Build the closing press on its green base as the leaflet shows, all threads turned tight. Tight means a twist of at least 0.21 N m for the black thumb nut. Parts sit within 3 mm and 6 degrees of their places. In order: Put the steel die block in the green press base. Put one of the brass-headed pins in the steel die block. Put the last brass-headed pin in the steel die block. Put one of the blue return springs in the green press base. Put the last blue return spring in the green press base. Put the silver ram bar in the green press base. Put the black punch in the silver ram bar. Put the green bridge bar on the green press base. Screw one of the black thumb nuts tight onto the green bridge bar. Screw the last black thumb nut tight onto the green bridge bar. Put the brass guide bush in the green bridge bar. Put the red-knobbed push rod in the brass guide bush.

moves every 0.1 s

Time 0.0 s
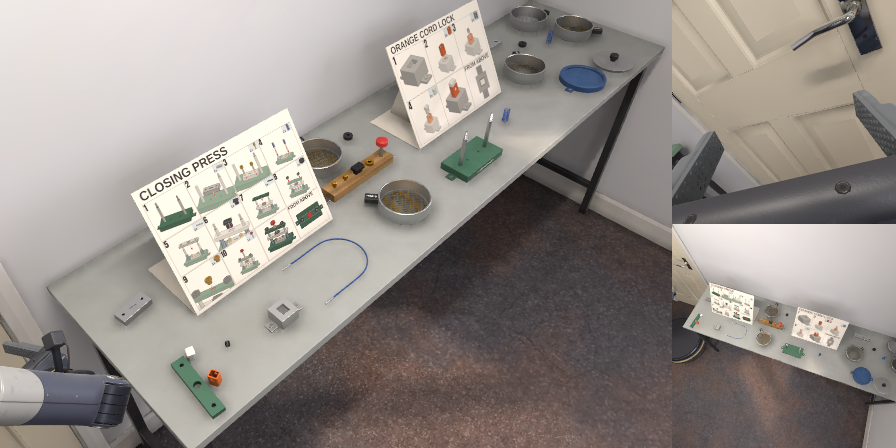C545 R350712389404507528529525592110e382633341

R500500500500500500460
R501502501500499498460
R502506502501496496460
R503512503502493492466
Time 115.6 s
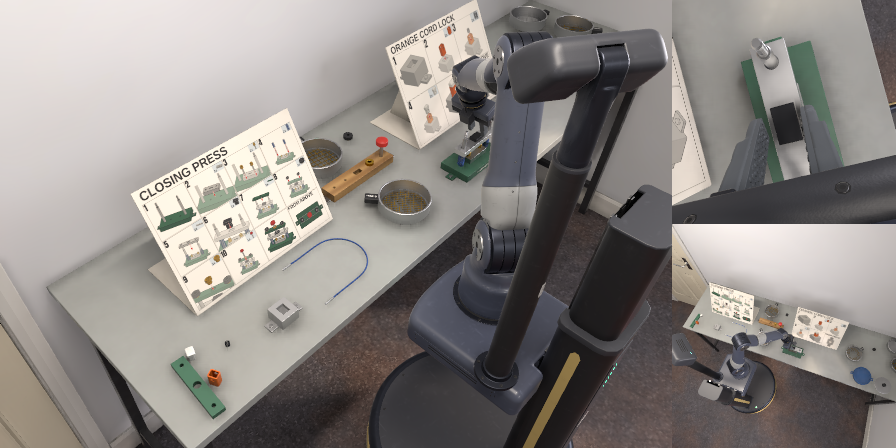C545 R592735584528591530572501430032e580634496

R473483469498493500500
R468493464497492501500
R465500461497490501500
R465503461497490501500
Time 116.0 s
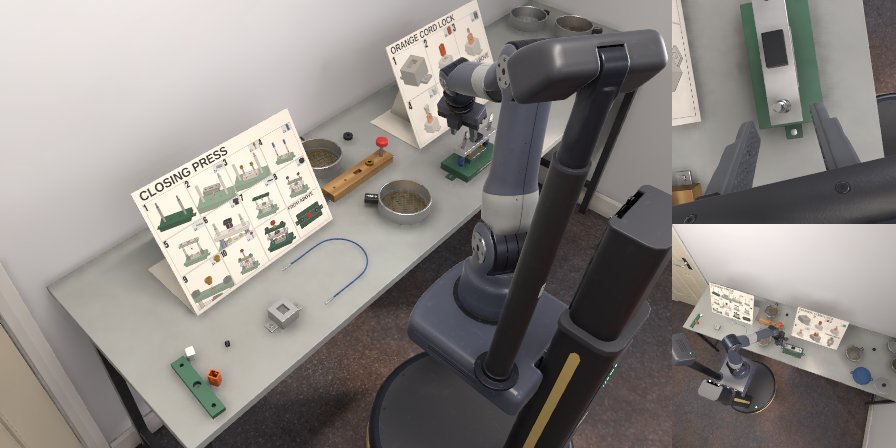C545 R578730570524592531580499440044e579630482

R465504460497490501500
R464505460498490501500
R464505460498490501500
R465504461498491501500
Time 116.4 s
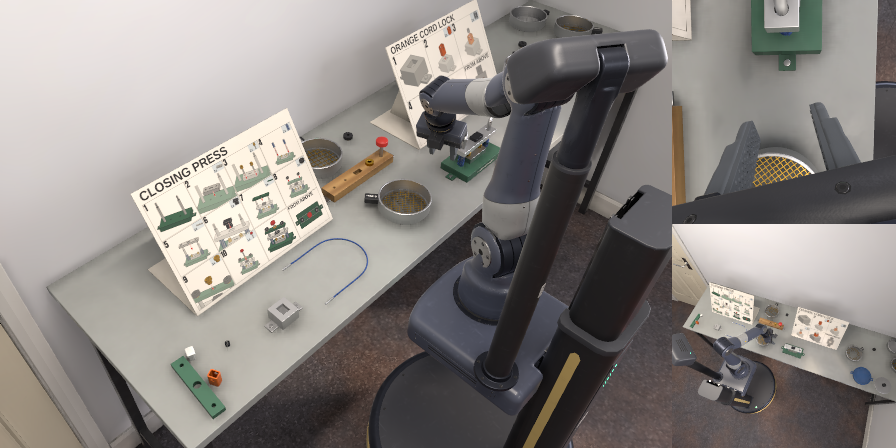C545 R562732552519593531588498453044e580629471

R465504461497491502500
R465505461497490502500
R464505461498490501500
R464504461499490501500
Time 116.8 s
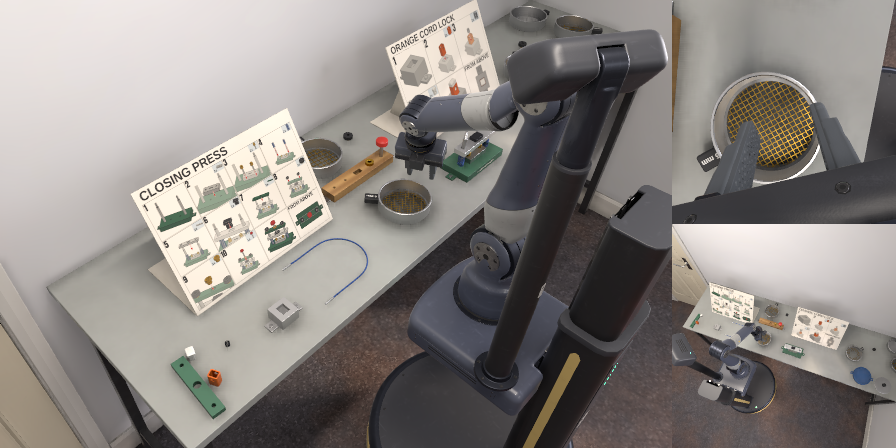C545 R546734535513594531594498466044e583629465

R464504462498490502500
R465505461498490502500
R464504462498490501500
R464504462499490501500
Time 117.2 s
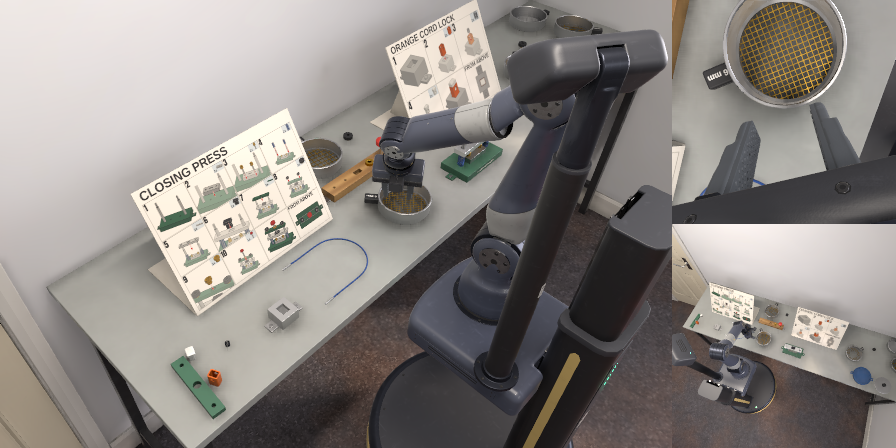C545 R531735518507595531598499480044e584629464

R463505461499490501500
R463504461499490501500
R463504461499490502500
R464504461499490502500
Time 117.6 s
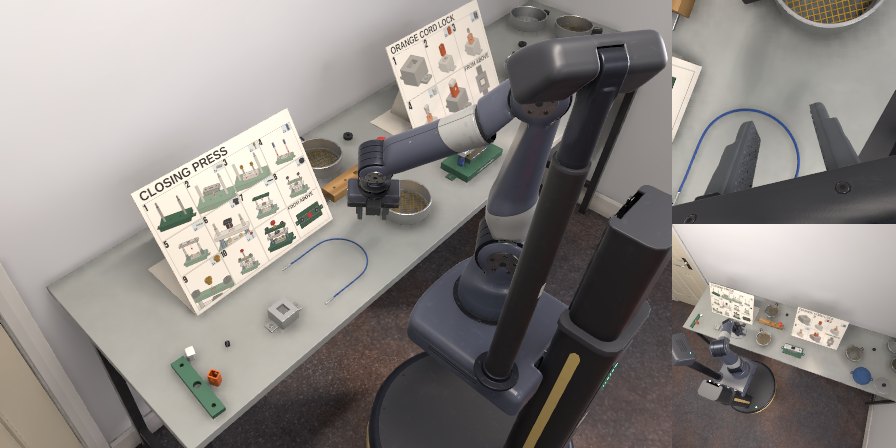C545 R514737501502595532600500495044e578629466

R464504461499490501500
R464504461499490501500
R463504461499490501500
R463504461500490501500
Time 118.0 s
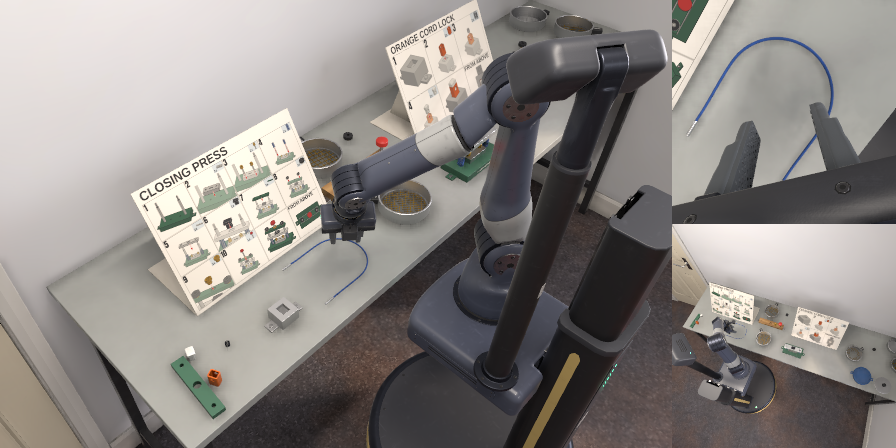C545 R499739484496595531599501510044e567630465

R463504461500490501500
R463504461500490502500
R464504461500490502500
R463504461500489501500
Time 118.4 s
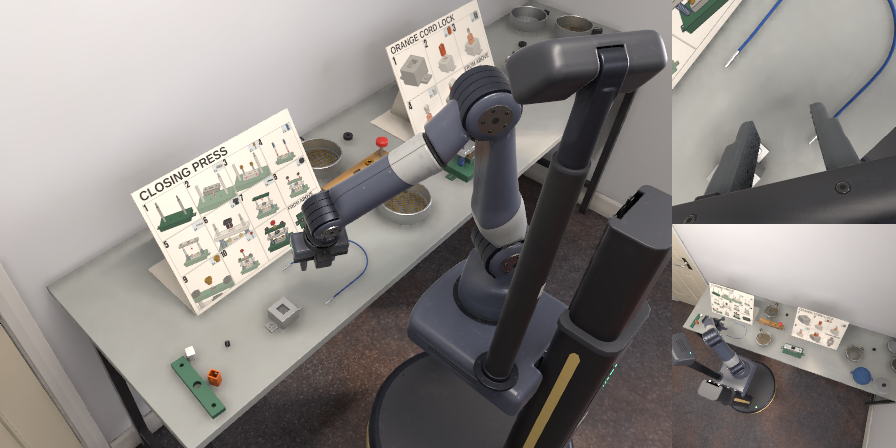C545 R482741467490594532597502525044e555633460

R463504461501490501500
R464504461501490501500
R464504461501490501500
R464503461501490502500
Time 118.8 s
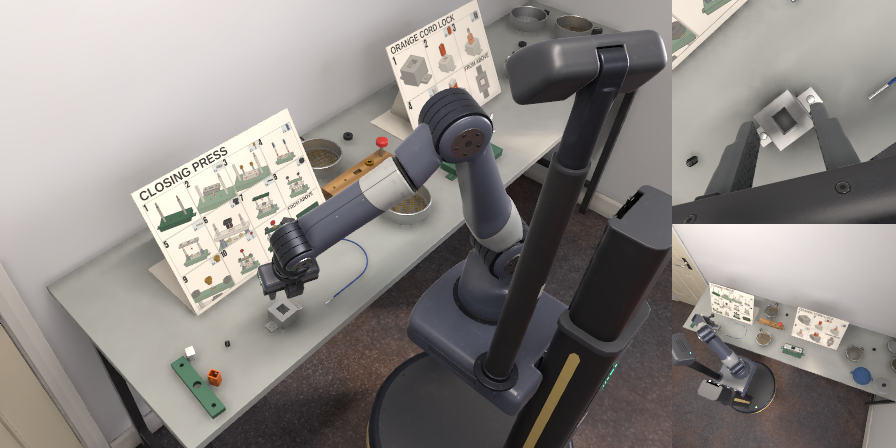C545 R466742450485594532592502540044e542639452

R465503462501490502500
R464503462501490501500
R464504461502490501500
R465503461502490501500
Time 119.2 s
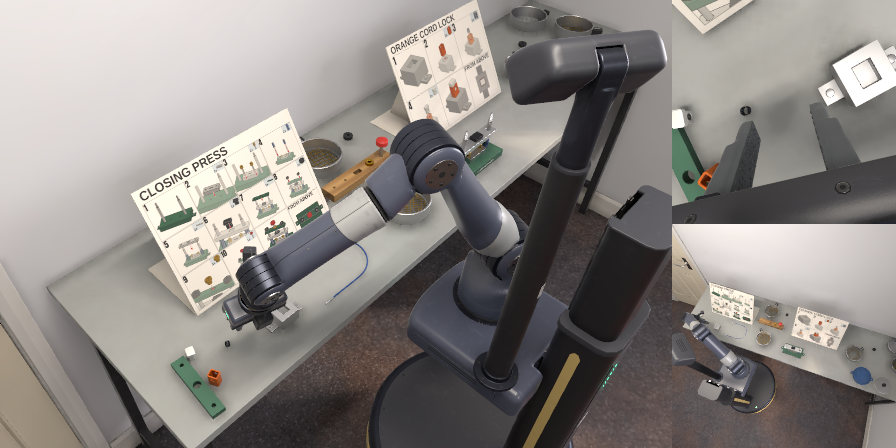C545 R450744433479593531585501553044e531648443

R465503462502491501500
R465504463502491501500
R471504468502492502500
R480503479501494502500
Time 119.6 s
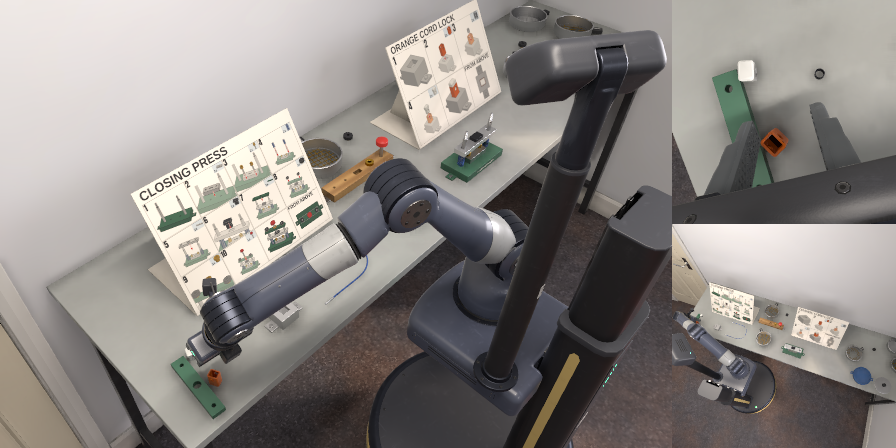C545 R435746417474591532577500564044e521660434

R488502487500496501500
R494502494
hold
hold
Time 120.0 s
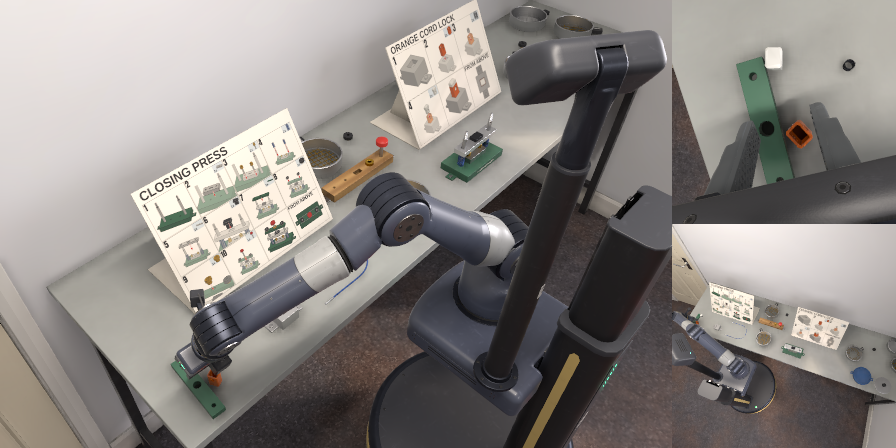C545 R432747413472591531575500566044e519663432

R501500501
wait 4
R501499501
hold
hold
R493504500
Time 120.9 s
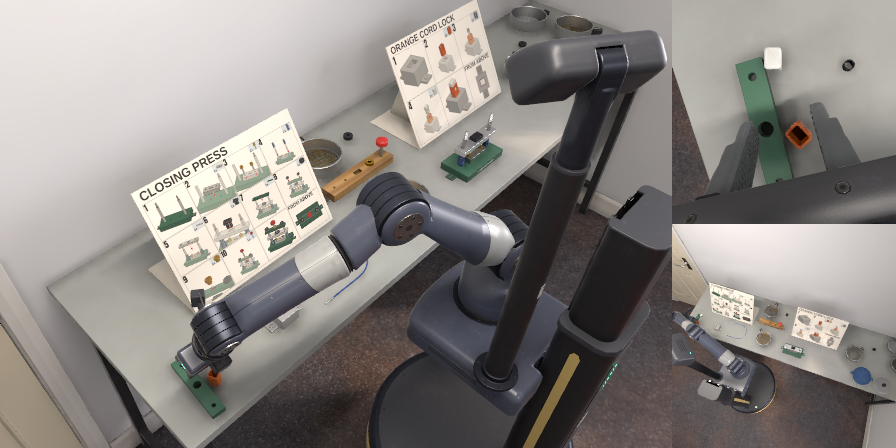C545 R432747413472591531575501566044e519663432

R485509500
R481513500500501500500
R481514500500502500500
R487517500
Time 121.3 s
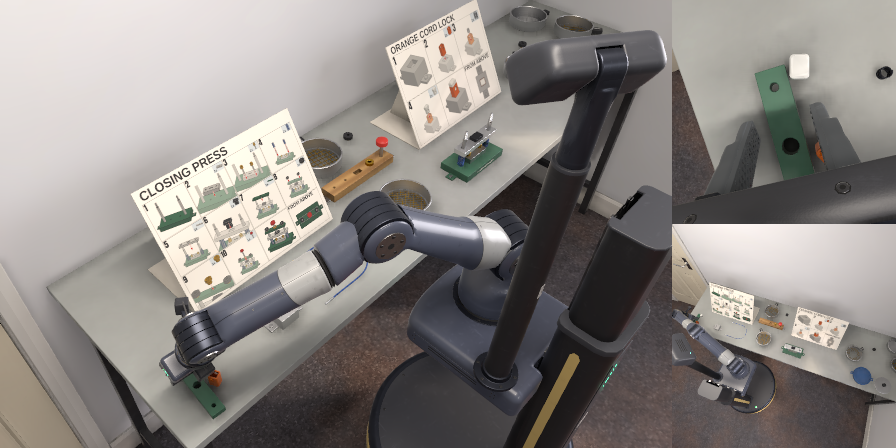C545 R423754413473591531576500565044e513672430

R495517500
R499516500
R501514500
R501509500
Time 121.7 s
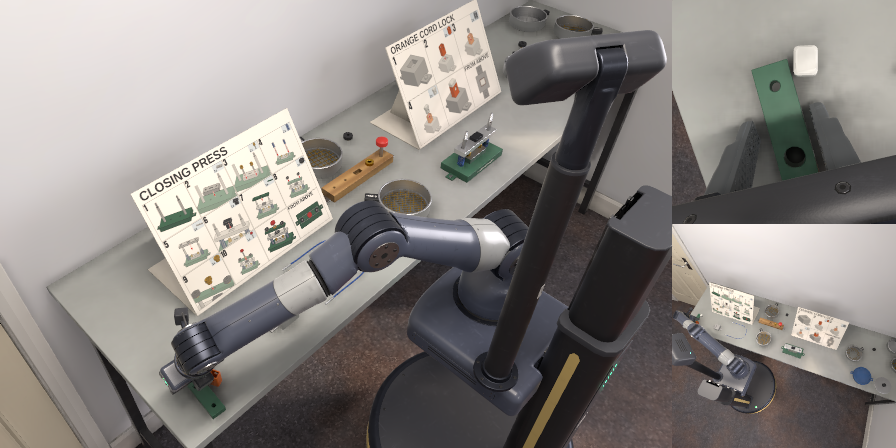C545 R423761413473591531576500565044e510677430

R501503500
hold
hold
hold
R501499501500500500460
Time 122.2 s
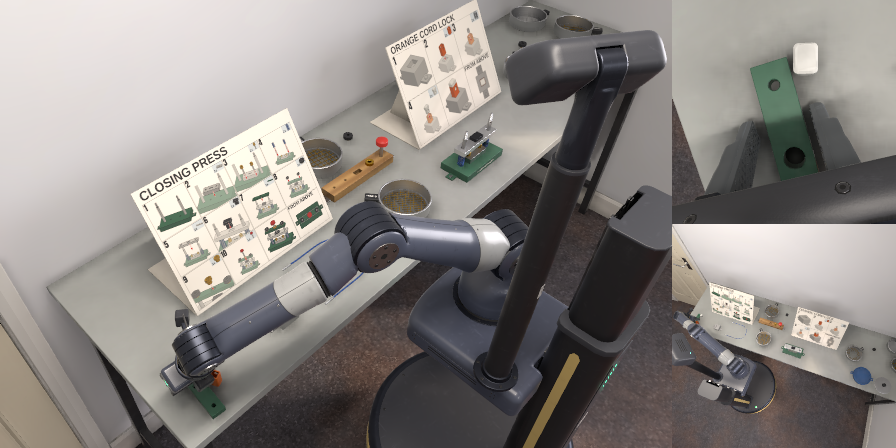C545 R423761413473591531576500565044e510677429

R501499501500500500460
R501499501500500500460
hold
hold
hold
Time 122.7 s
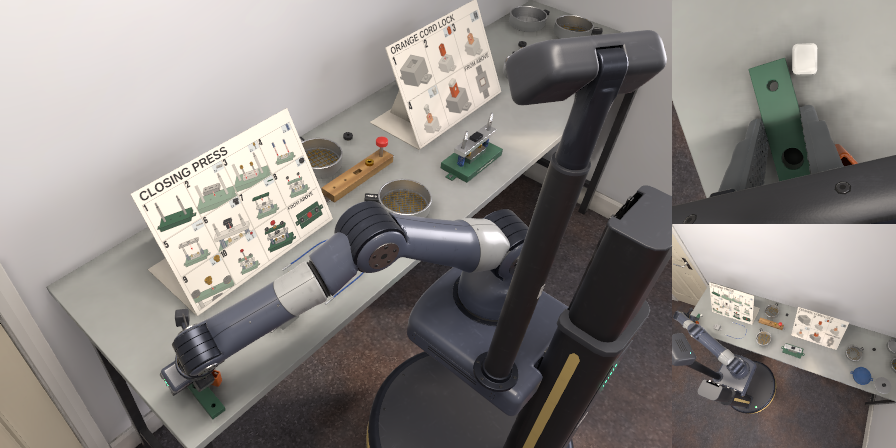C545 R423761413473591531576500565029e510677429

R500496500
R500490500
R500483499
R499476499
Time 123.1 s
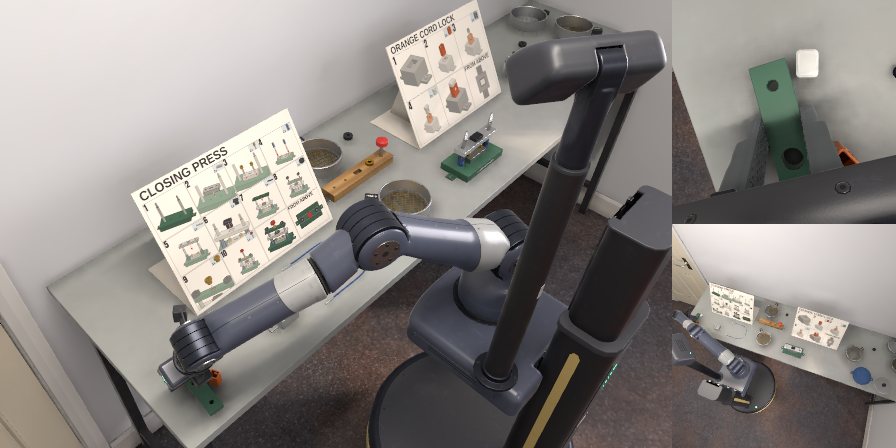C545 R422756413473591531576500565029e511676430

R499476498
R500481499
R500487500
R500493500
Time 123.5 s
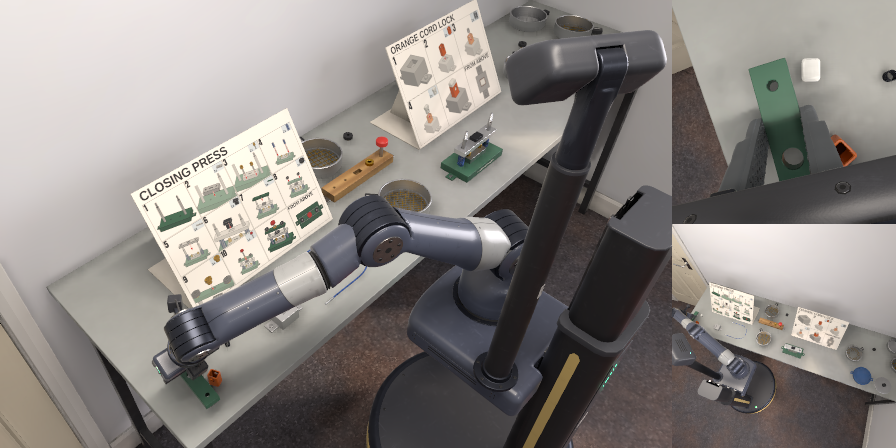C545 R422749412473591531576500565029e512674430

hold
hold
R504489503
R509479508499502500500
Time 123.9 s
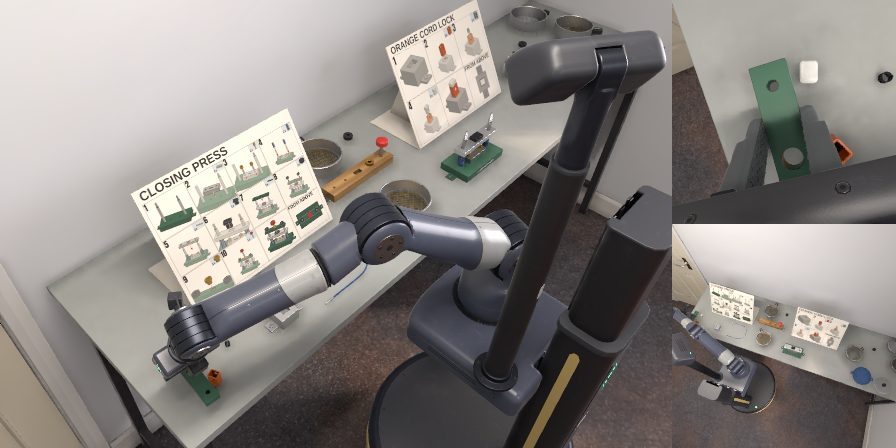C545 R423746413473591531576500565029e512673430

R519476520498505500500
R528480531498507500500
R534485537498508500500
R538490539498509499500
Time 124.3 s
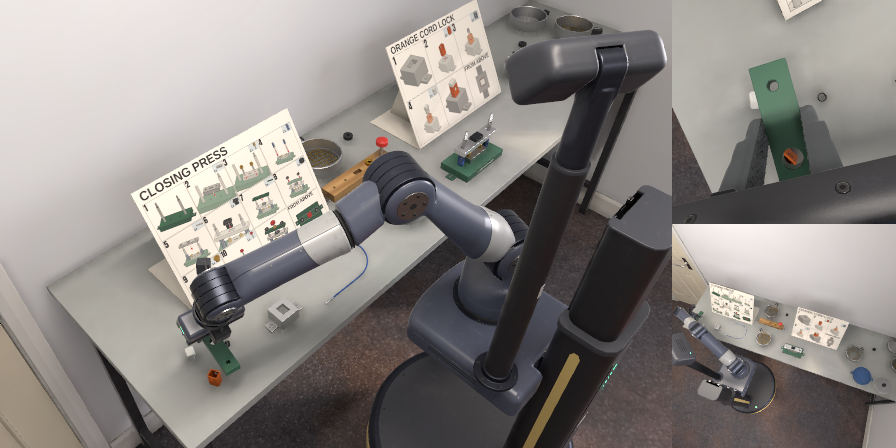C545 R435739426476592531583503556029e522658438

R538493540498509498500
R538494541498509498500
R537495540498509499500
R538495540498509499500
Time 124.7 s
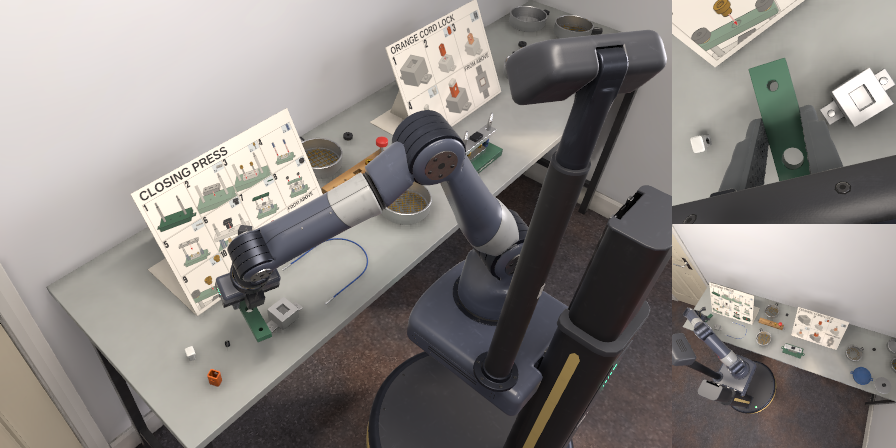C545 R451737444481593531590503544029e533645448

R538494540498509499500
R538494540499510499500
R537494540499510499500
R537494540499509499500
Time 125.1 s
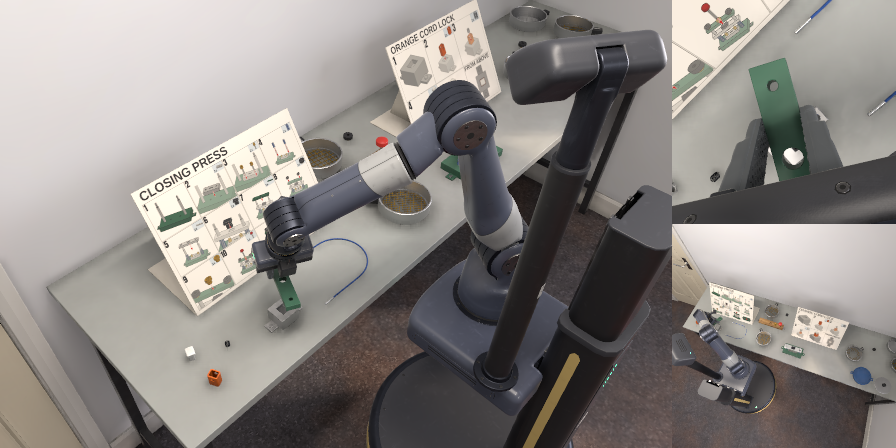C545 R468735461487594531595503531029e546637457

R538494540499509499500
R538495539499509499500
R538495540499510499500
R537494540499509499500
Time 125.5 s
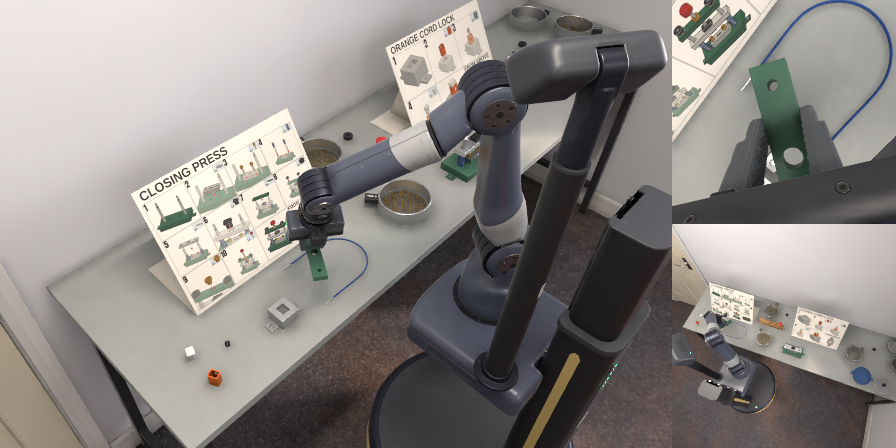C545 R484733478492595530598503517029e559632463

R537494540500509499500
R537494540500510499500
R537494540500510499500
R537494541500509499500
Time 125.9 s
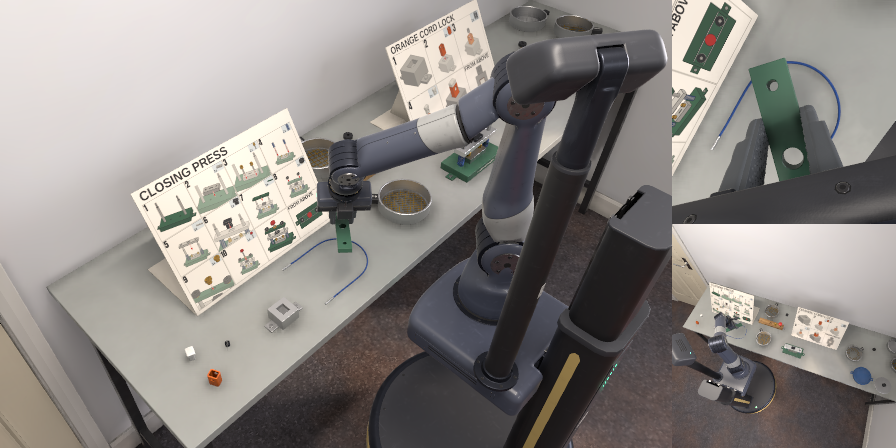C545 R501730496497595530600502503029e572629466

R537494540500509499500
R537494540500510499500
R537494540501510498500
R537494540501509498500
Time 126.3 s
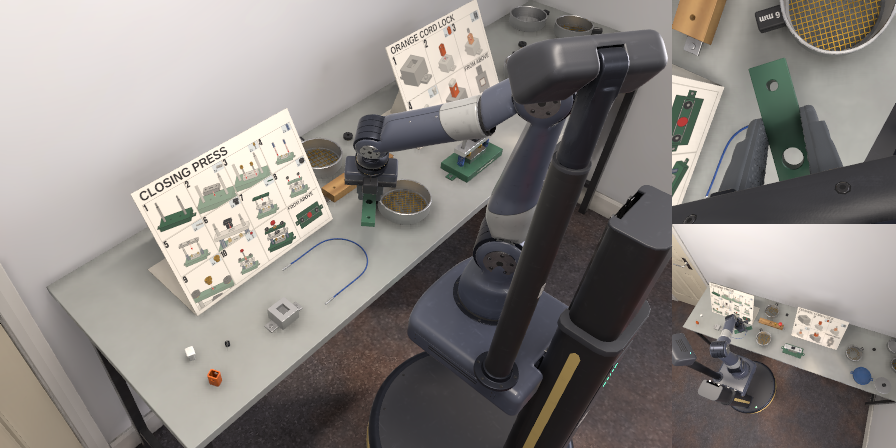C545 R517728513503595530599500489029e581629466

R537494540501509499500
R536494540501509499500
R536494541501509499500
R536494541501509499500
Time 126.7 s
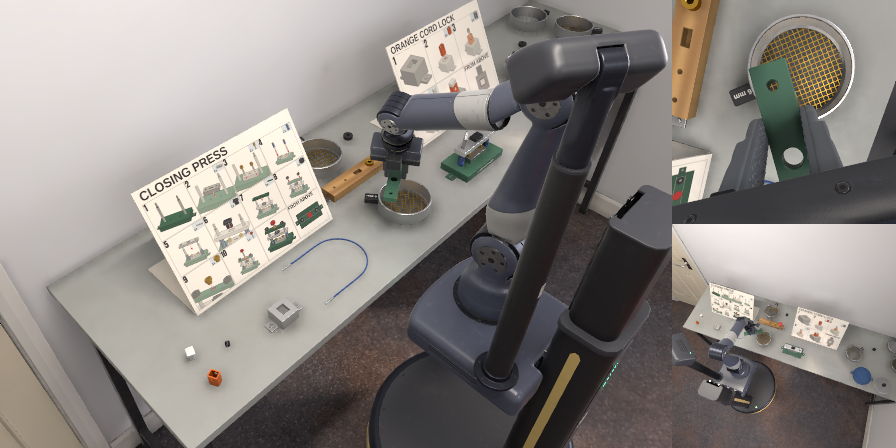C545 R533726530507595530597500475029e584629464

R537494541501510499500
R536494541501510498500
R536494541502509498500
R536494541502509499500
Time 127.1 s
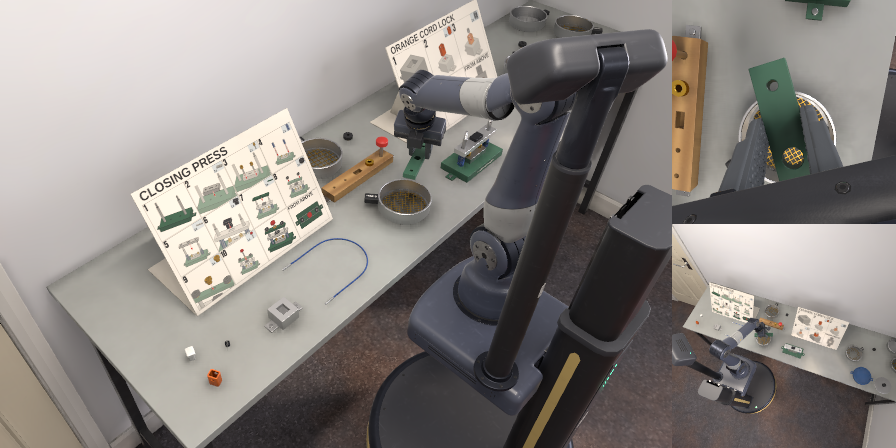C545 R550724547513595530592499461029e582629466

R537493542502509499500
R537493542502509498500
R537494542502509498500
R536494541502509499500
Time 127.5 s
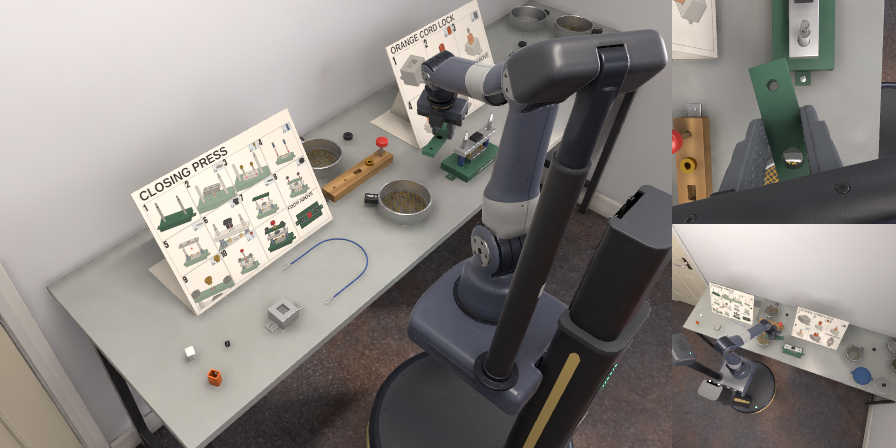C545 R566722565518594529586499449029e580629474

R537494542502510499500
R537494542502509499500
R536494542503509498500
R537494542503509498500
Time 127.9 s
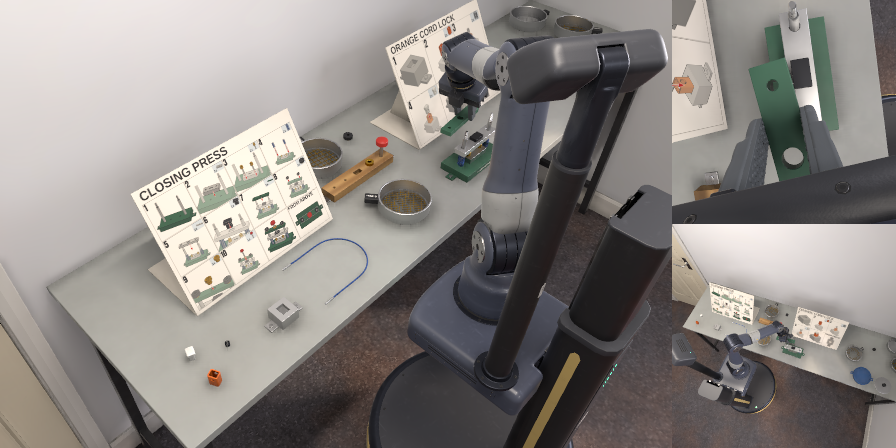C545 R582720582524593529578500437029e579631486

R536498541503509499500
R533504538503508499500
R523510526502506499500
R512513515
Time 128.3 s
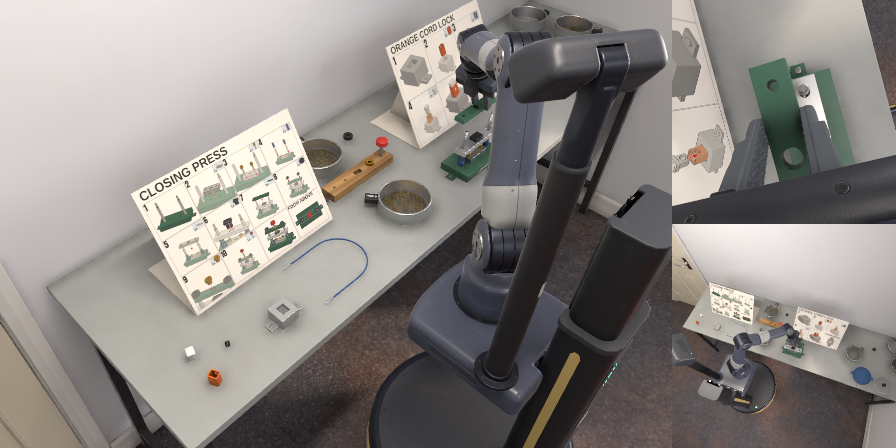C545 R595723595528592529571501429029e581635499

R504510506
R501505502
hold
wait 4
R499500499
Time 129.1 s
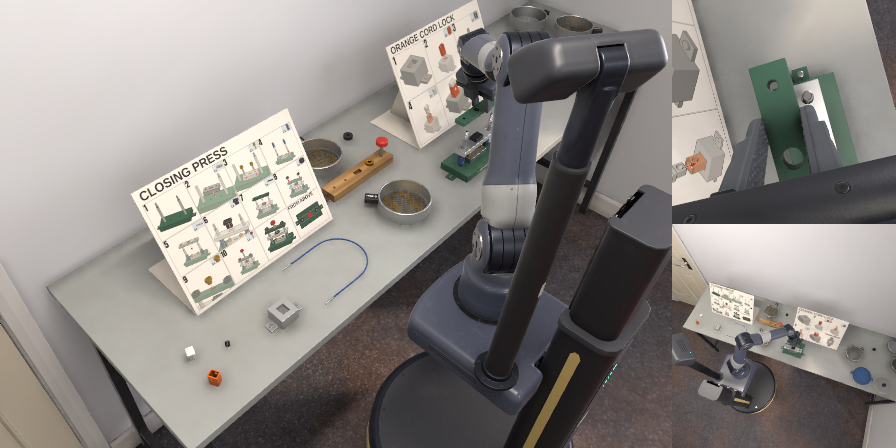C545 R595725596528592529571501429029e582636502

R499500498
hold
hold
hold
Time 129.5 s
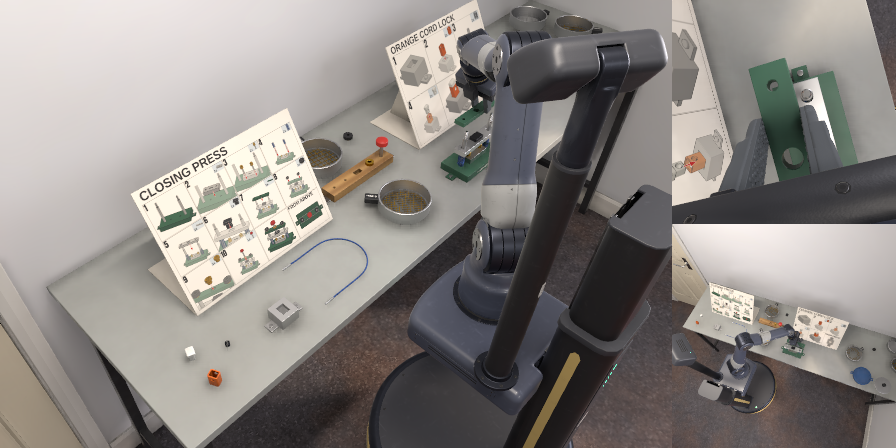C545 R595725596528592529571501429029e581636502

R502500493
R505501486
R505501485
R504501487
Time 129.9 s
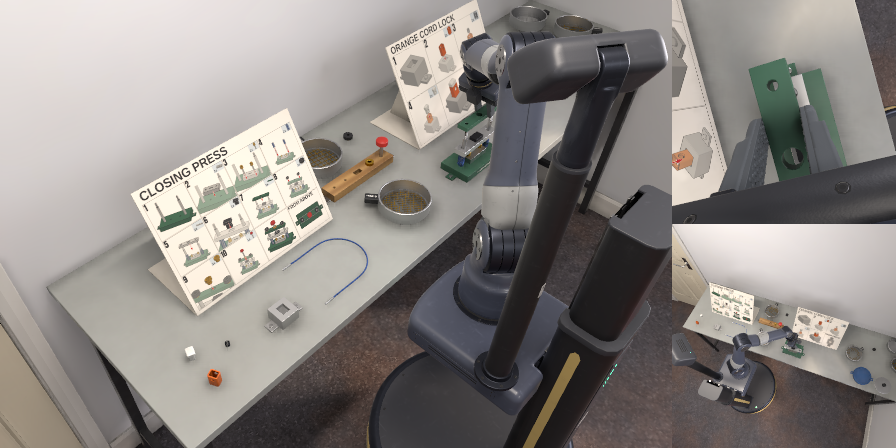C545 R597726591528591529571501429029e582635498

R502502492
R501503497
R500504499
R500505499
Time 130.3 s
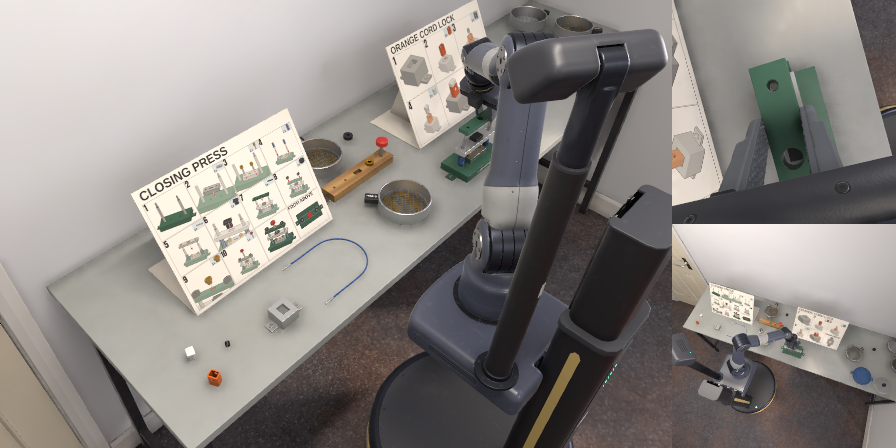C545 R597728590528592529571501429029e582634497

R500508499
R500511500
R500511500
R500508499
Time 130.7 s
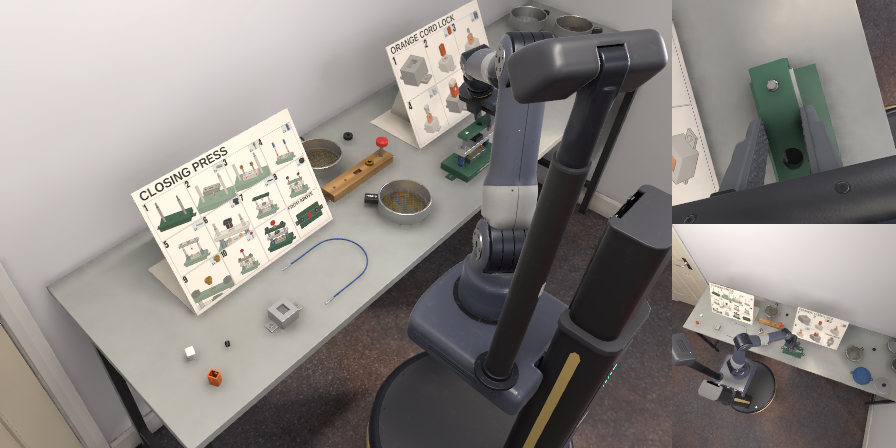C545 R597732590528592529571501429029e582635499

R500503499
hold
hold
R500500499500500500510
R500500499500500500509
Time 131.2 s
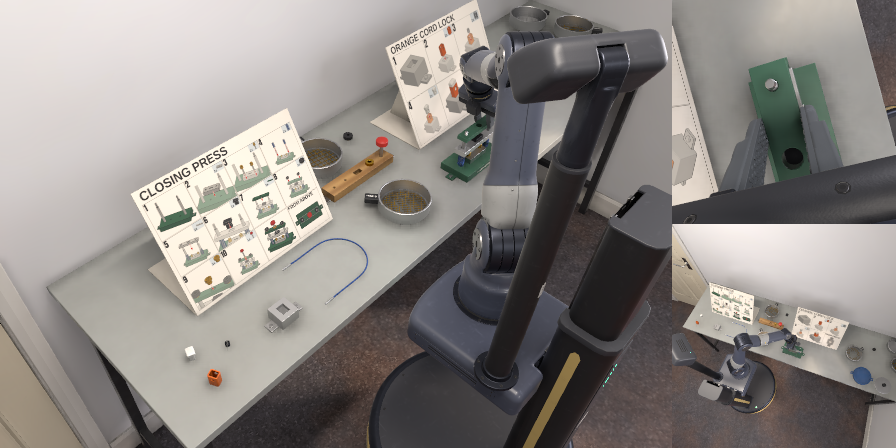C545 R597733589528591529571501429033e582635500

hold
R500499500
R500494500
R500485500
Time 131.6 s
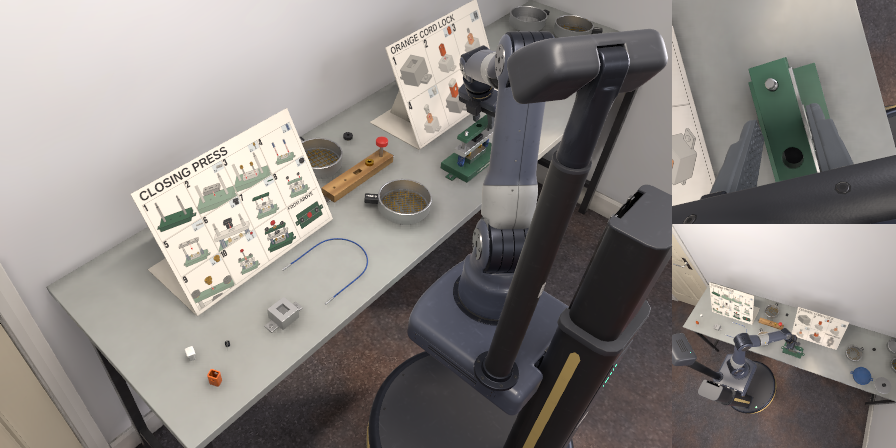C545 R597732590528591529571501429038e582635499

R492476501503499502516
R480472503506498506500
R469476505509497509500
R462486506511496511500
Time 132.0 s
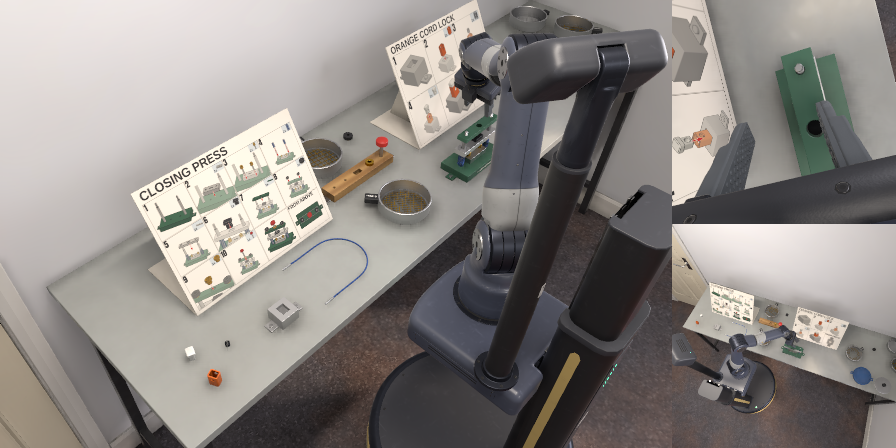C545 R589721591520590537572512432054e581633492

R458494506512495512500
R457498507513494512500
R454500507513494511500
R450501507511494511500
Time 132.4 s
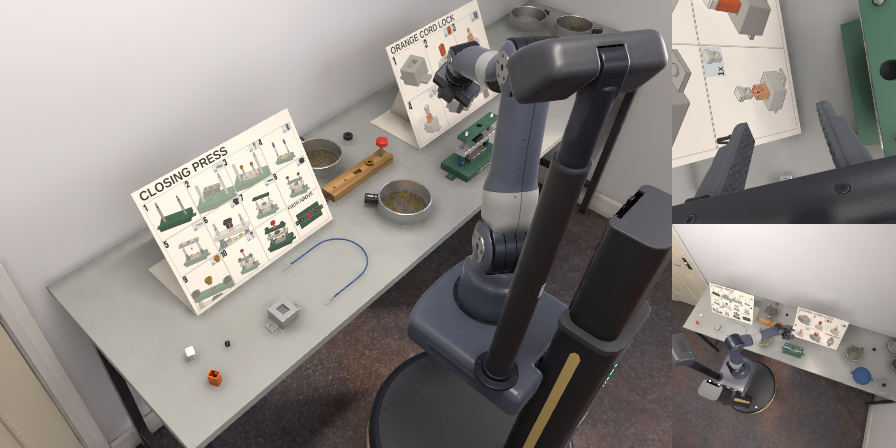C545 R570720594502583555573536442054e580631488

R448504507508493509500
R448507507505493506500
R448510506501492503500
R450514505497492500500
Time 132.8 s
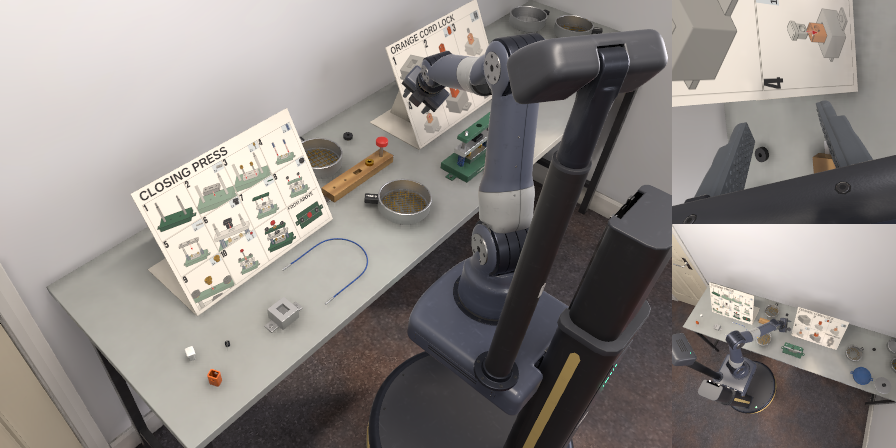C545 R547722598489579561575547453054e575633492

R453517504493492497500
R456518503489491495500
R461518501487491494500
R467518501486492493500
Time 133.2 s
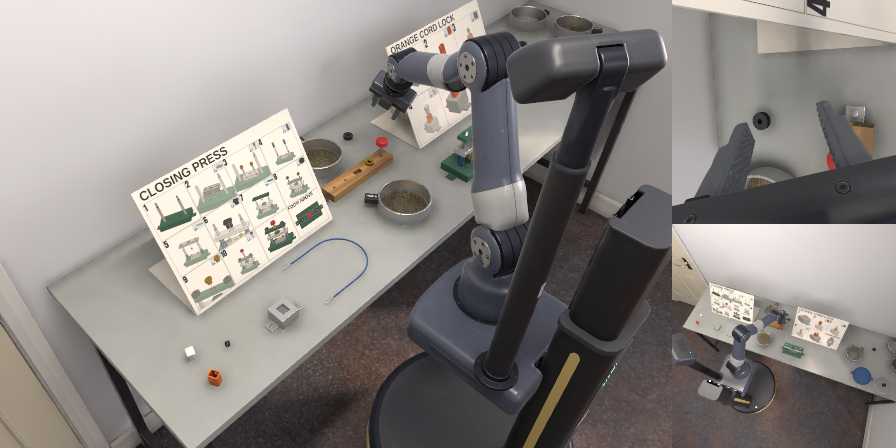C545 R528730599488588547583535457054e566639503

R470517501486492493500
R471517500486492493500
R472516500486492494500
R472516500485492494500
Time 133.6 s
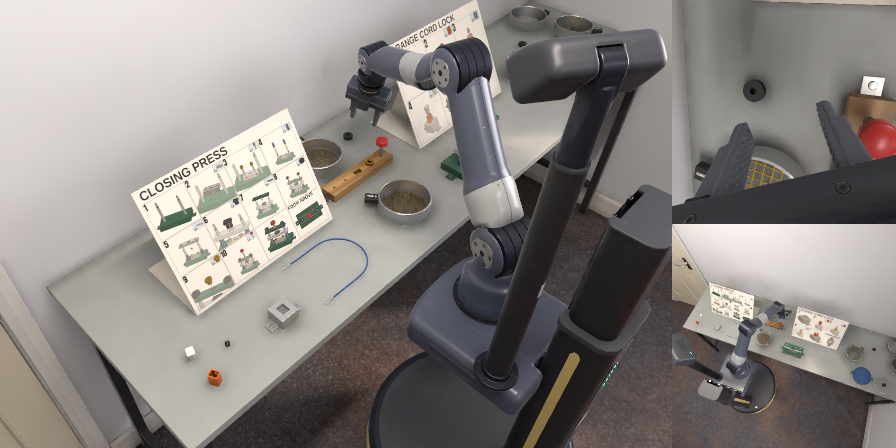C545 R515738600493597525591517462054e556649516

R472517504485492494500
R473518509485492495500
R482519519488494497500
R494518531493496498500
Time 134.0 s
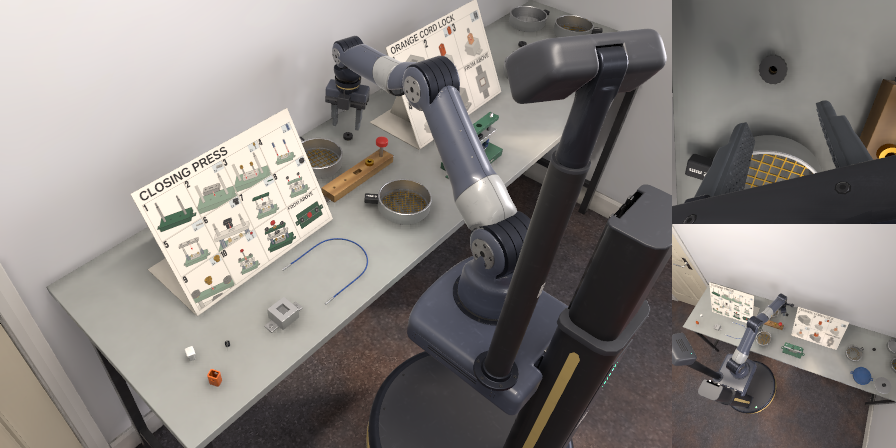C545 R504746604499600503596502471054e545668530

R503517532497498499500
R505516521
R503512510
R501506503
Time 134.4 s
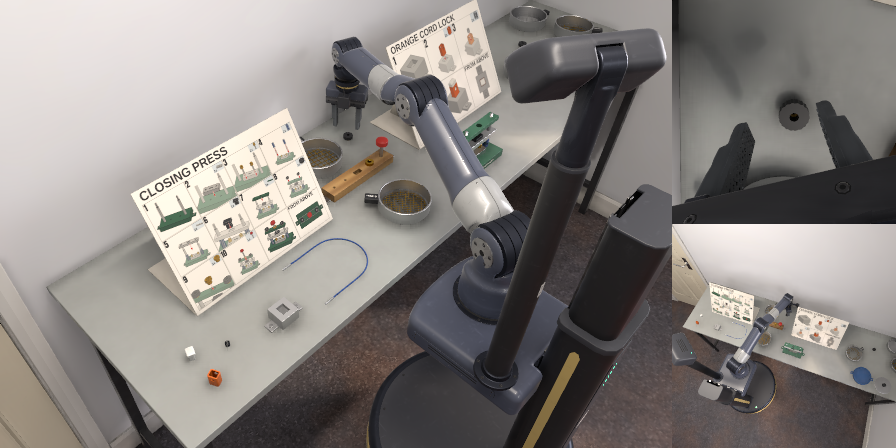C545 R505753614500600500596500473054e544683539

R500503500
hold
hold
R501499500
hold
